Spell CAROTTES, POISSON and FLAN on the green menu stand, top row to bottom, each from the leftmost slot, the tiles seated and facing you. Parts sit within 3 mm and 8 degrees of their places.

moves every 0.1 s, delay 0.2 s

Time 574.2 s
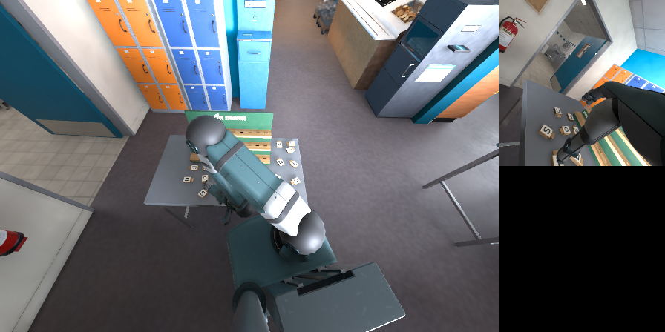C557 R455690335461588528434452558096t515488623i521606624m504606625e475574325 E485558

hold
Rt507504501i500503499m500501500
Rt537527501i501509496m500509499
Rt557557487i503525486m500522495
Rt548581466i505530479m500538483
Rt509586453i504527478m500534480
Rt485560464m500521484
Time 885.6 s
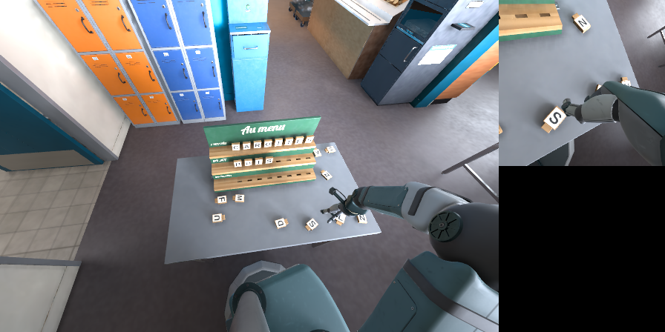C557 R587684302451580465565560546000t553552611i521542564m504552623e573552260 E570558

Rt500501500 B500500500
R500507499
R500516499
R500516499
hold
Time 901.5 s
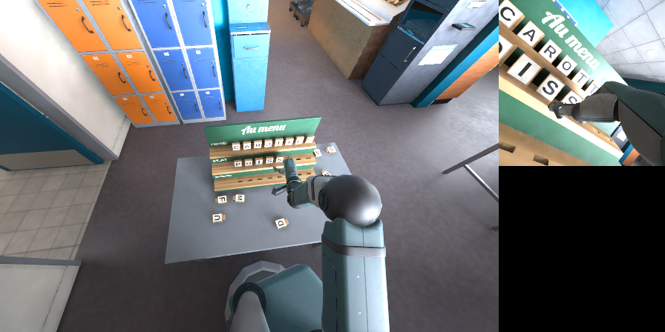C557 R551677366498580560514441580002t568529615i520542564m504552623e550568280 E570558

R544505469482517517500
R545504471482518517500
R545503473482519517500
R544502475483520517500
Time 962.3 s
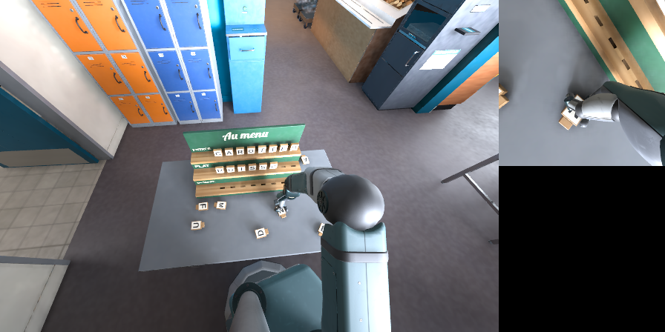C557 R545702318519580443475560576000t556562607i521543563m505543613e545568280 E570558

hold
R501500499
R501497499t495505499
R501493500t496503500m500501500
R500490500m500499499
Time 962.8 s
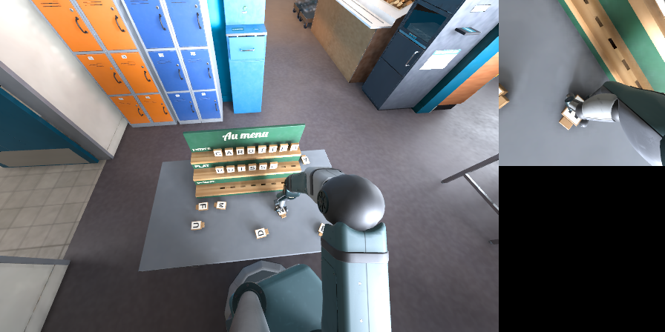C557 R545701317519580443475560576000t555562606i521543563m505544614e545567279 E570558

R500487500
R500487500m500498499
R500491500
hold
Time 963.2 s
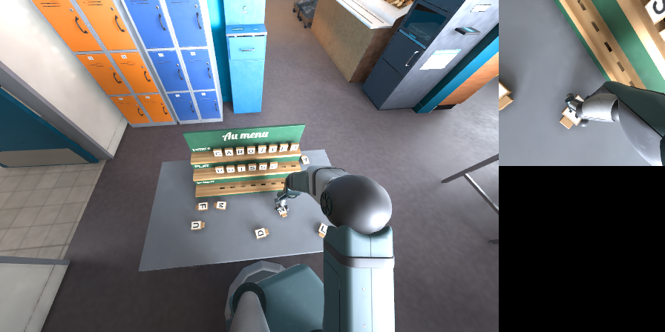C557 R545697317519580443475560576000t554563607i521543563m505543613e545564277 E570558

hold
hold
Rt493505500m499505503
Rt493506499
Rt492507498m499505503
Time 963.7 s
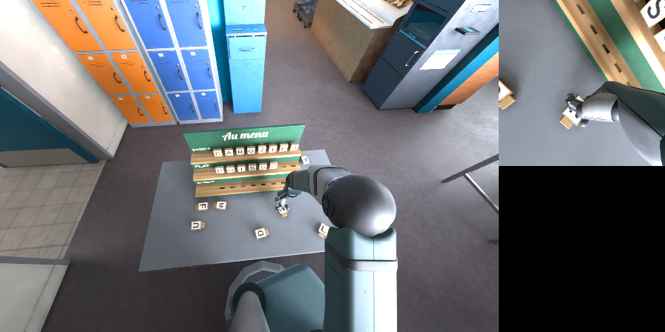C557 R545696317519580443475560576000t552565607i521543563m504546615e545563277 E570558

Rt493505499m500503503
Rt494502501m500500501
Rt495499502m501497500
hold
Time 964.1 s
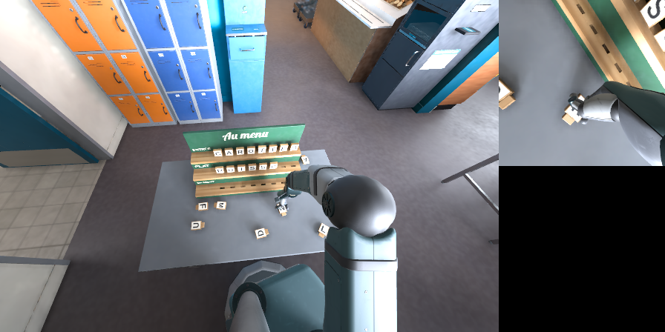C557 R545696317519580443475560576000t551568607i521543563m503552619e545563277 E570558

hold
hold
R501491502502501500500
R501481505505502500500
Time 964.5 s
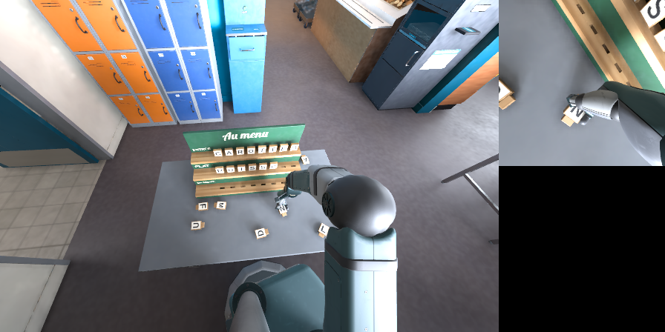C557 R545696317519580443475560576000t551564608i521543563m504549619e545563277 E570558

R502472511512504500500
R503469517519507500500
R504469523524509501500
R504471526527510502500
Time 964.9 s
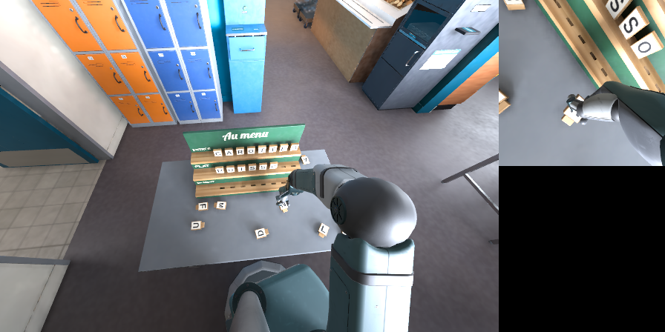C557 R545686322516588455480547586000t551564608i521543563m504550619e545554270 E570558

R504473527528510502500
R504474527529509503500
R504476527529509504500
R505478527529508505500
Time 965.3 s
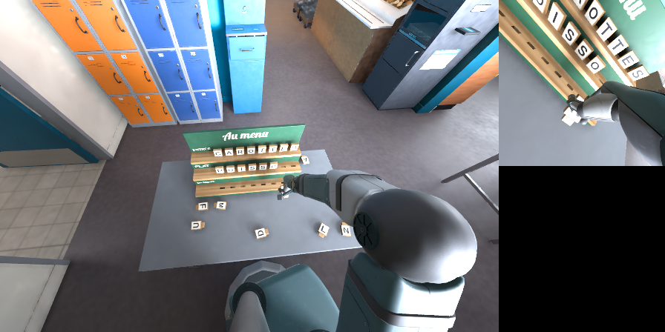C557 R547675335509599492492509599000t551564608i521543563m504550620e546546262 E570558

R505480528529508505500
R504482529529507506500
R503487530527505506500
R503494529523504505500
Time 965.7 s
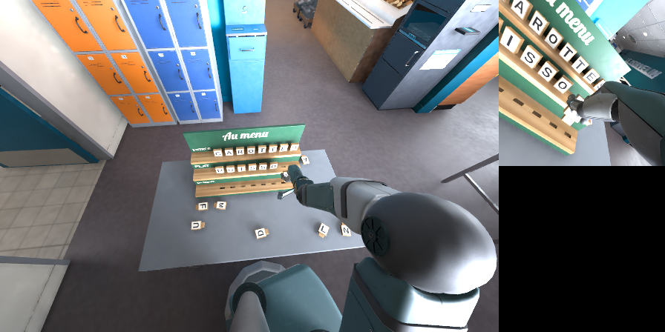C557 R548666349503595532505468595000t551564608i521543563m504550620e547547263 E570558

R502502526517503504500
R501508520510501502500
R500507511505500501500
R500503504
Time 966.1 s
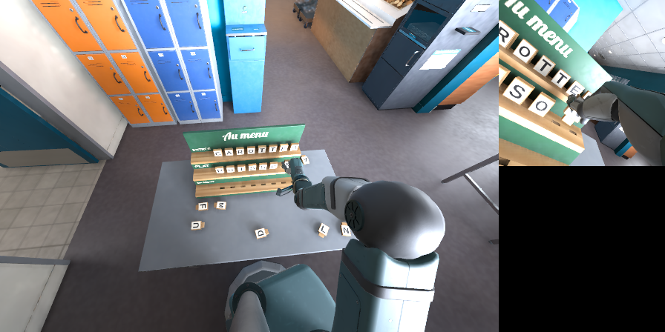C557 R549665360499584554511446584000t551564608i521543563m504550620e548555271 E570558

hold
hold
hold
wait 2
R497503502494500502500
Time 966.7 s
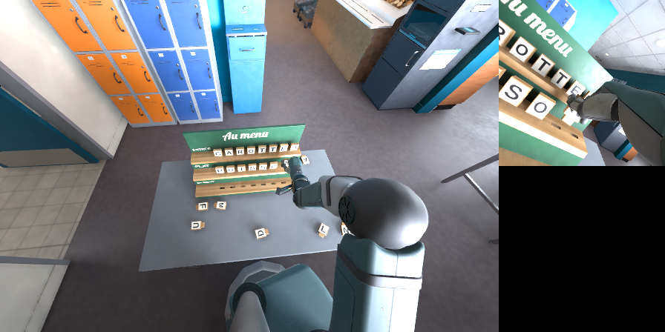C557 R549665361499583555511445583000t551564608i521543563m504550620e548557272 E570558

R494506505487500504500
R494506509485501505500
R496506510486501504500
R500506510489501502500
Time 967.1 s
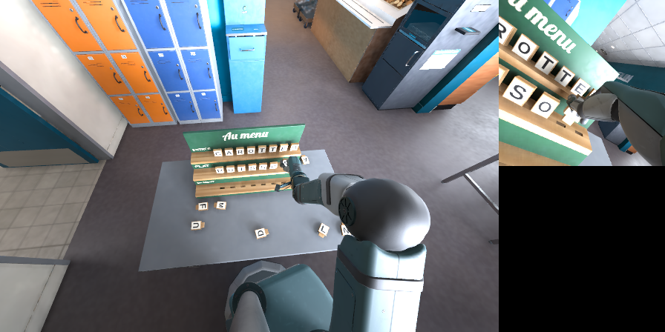C557 R547668363496590543514458590000t551564608i521543563m504550620e547556271 E570558

R502507509493501501500
R503507507496501501500
R503506506
R503504505
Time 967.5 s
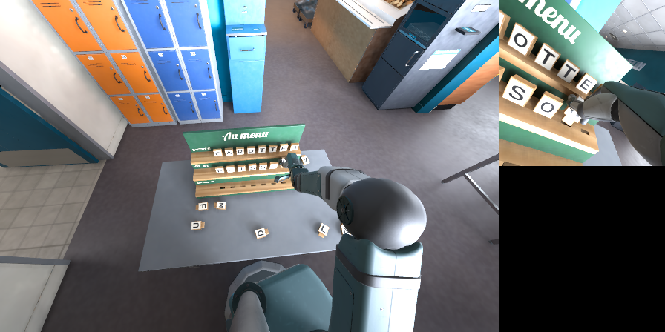C557 R547671366494594532516469594000t551564608i521543563m504550620e547557273 E570558

R502504504
R502504503
R502503503
R502502502
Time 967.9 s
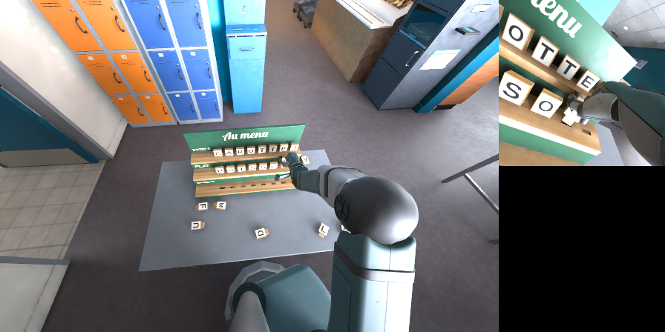C557 R548673368494594532516469594000t551564608i521543563m504550620e548560274 E570558

R501502501501500499500
R501502500504500499500
R501502498508499498500
R500503496512499497500
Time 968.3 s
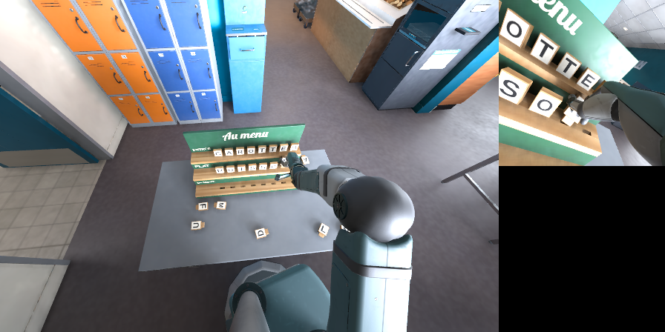C557 R549674369495594534516467593000t551564608i521543563m504549619e548561275 E570558

R500504495513499497500
R500503497509499498500
hold
hold
